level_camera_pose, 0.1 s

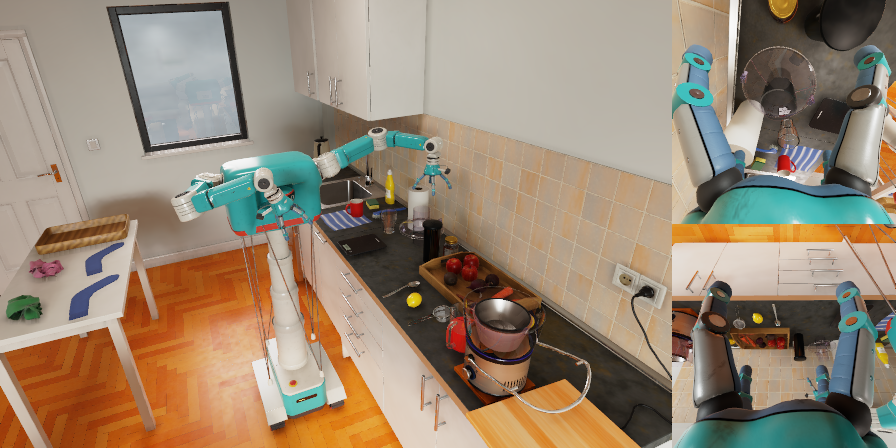R -192 652 1401, 41 90 15, 35 -31 88, 126, tips 0 -73 123, 72 0 123, 0 72 123, -72 0 123. L 421 725 1881, -1 100 -1, -12 -1 -99, 126, tips 0 85 116, 85 0 115, 0 -85 115, -85 0 115. Base. Camera 1046, -2 43 90, 100 6 0
R452663600541590515535469588126t500500500i500500500m500500500r500500500 L605681720499600499488499401126t500500500i500500500m500500500r500500500 B500500500

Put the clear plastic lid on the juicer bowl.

R452663601541590515535469588126 L604685724500600499507499400126t500487507i489500507m500511507r511500507
